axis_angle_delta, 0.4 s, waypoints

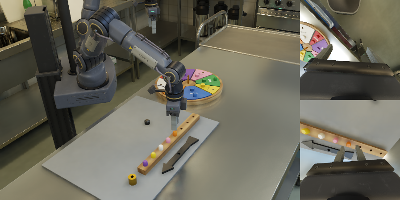R 372 -601 928, 0 0 -100, 37 93 0, 35. L 413 113 1078, 0 0 -100, 0 100 0, 110. Base. Camera 147 -1597 1666, 11 85 -52, 98 -17 -6

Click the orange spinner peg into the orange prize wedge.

right position: -0.2 -0.4 -3.6; rotation: -0.98 -0.10 -0.20 0.3
left position: 0.0 0.0 0.0; rotation: 0.17 -0.98 0.09 0.1
base: 0.0 0.0 0.0
